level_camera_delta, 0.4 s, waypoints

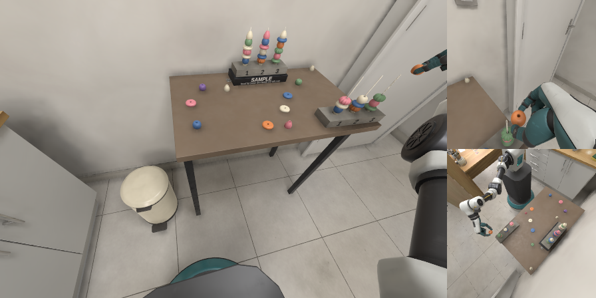R 615 200 497, -34 86 38, 74 0 67, 14, tips 15 27 124, 15 67 125, 7 45 62, -10 42 56, -22 41 51. Base. Head -14 37. Camera 409, 5 79 62, 100 -6 0

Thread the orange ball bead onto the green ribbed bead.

R482506514500500500486t500510497i501490498m500499501r500500500l501499500 B500500500
